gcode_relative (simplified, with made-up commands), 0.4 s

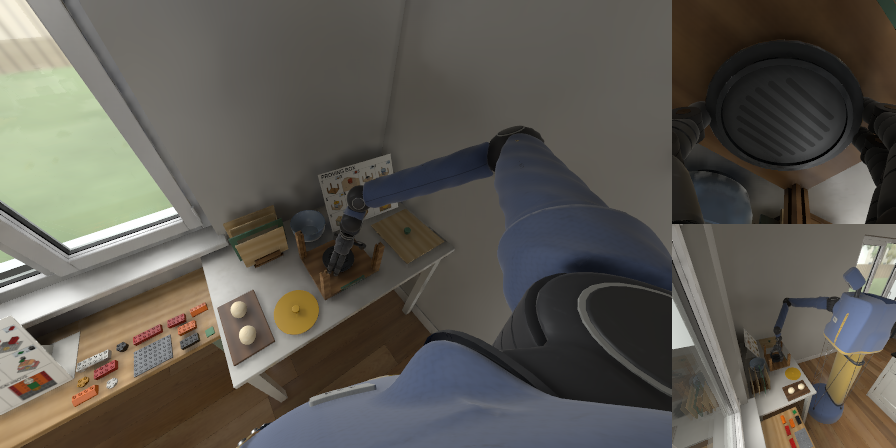R 665 -282 53, 14 12 -98, -72 69 -2, 133, tips 0 -79 178, 15 75 179, -15 77 178. Base. Head -23 47. Camera 130 -40 914, 62 -27 -74, -40 -92 0

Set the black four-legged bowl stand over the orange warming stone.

G91 G1 X0.0 Y0.2 Z8.5 A0.0 B0.0 C0.0 S140.1
M100 (thumb) 0.0 -39.3 -2.5
M100 (index) 0.0 30.6 -2.2
M100 (middle) 0.0 33.8 -2.3
